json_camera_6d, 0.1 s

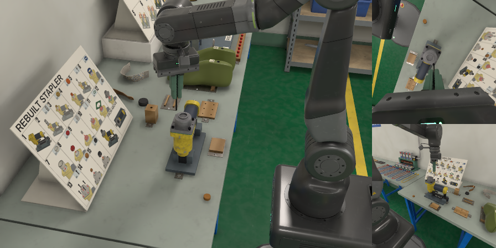R -26 -83 1114, -1 78 62, -95 19 -26, 3. Base. Camera 1673, 1 -78 -62
{"arm": {"position": [-0.026, -0.083, 1.114], "rotation": [0.321, 0.591, -0.740, -0.947, 0.191, -0.258], "gripper": 0.003}, "base": [0.000, 0.000, 0.000]}

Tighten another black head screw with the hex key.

{"arm": {"position": [-0.027, -0.079, 1.120], "rotation": [0.697, 0.454, -0.555, -0.717, 0.432, -0.547], "gripper": 0.000}, "base": [0.000, 0.000, 0.000]}
